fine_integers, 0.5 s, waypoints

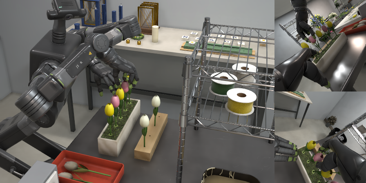R 404 -293 187, -1 1 -100, 94 34 0, 25, tips 14 26 125, 23 66 126, 6 65 125, -10 43 56, -22 42 51. L 315 -197 93, 33 -31 -89, -65 61 -45, 96, tips 15 12 123, 21 -106 124, 4 -107 125, -13 -107 122, -28 -104 102. Camera 578 -1494 840, -9 87 -49, 99 10 0
40416,-29262,18740,-17985,-25638,-33,2464,1441,2576,12461,2290,6555,12577,553,6525,12496,-1021,4267,5576,-2191,4180,5095,31520,-19697,9279,-11519,26459,-6310,9600,1499,1232,12297,2086,-10551,12427,394,-10653,12514,-1255,-10690,12154,-2815,-10436,10223

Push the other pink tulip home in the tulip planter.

40458,-29276,19140,-17981,-25641,-28,947,1778,4848,11777,2105,5033,12083,559,5780,12207,-1026,4259,5570,-2128,4108,5126,31533,-19696,9256,-11520,26457,-6308,9600,1502,1196,12309,2088,-10663,12413,397,-10606,12495,-1256,-10692,12153,-2815,-10435,10223
